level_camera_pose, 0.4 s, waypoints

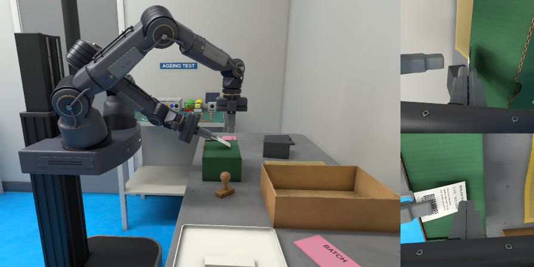R 115 233 987, 0 100 0, 100 0 -7, 0. L 49 262 988, 92 38 -6, -38 93 3, 0. Camera 395, 0 24 97, 100 0 0
R529558497500600500600500493000 L512565497592538494462593503000

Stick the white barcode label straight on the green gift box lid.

R528559497500600500600500493005 L512566497592538494462593503002
